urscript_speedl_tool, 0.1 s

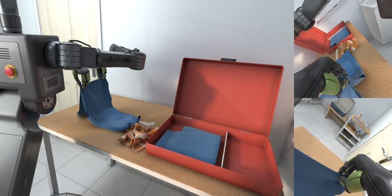R -299 272 1166, 2 100 0, -93 2 38, 0, tips 17 48 121, 24 58 126, 4 52 124, -12 49 122, -27 51 110. L -370 271 963, 4 100 -1, -94 4 35, 0, tips 18 -46 121, 22 -59 126, 4 -53 124, -13 -51 122, -27 -53 109. Base. Camera 501, 1 33 95, 100 -4 0

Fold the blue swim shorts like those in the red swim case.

speedl(in_tool([-0.002, -0.061, -0.148, -0.07, 0.01, 0.00]), a=5) # right
rq_move(255) # right
set_thumb([0.000, 0.000, 0.000]) # right
set_index([0.000, 0.000, 0.000]) # right
set_middle([0.000, 0.000, 0.000]) # right
set_ring([0.000, 0.000, 0.000]) # right
set_little([0.000, 0.000, 0.000]) # right
speedl(in_tool([0.001, -0.063, -0.143, -0.09, -0.01, 0.00]), a=5) # left
rq_move(255) # left
set_thumb([0.000, 0.000, 0.000]) # left
set_index([0.000, 0.000, 0.000]) # left
set_middle([0.000, 0.000, 0.000]) # left
set_ring([0.000, 0.000, 0.000]) # left
set_little([0.000, 0.000, 0.000]) # left
set_base([0.000, 0.000, 0.00])
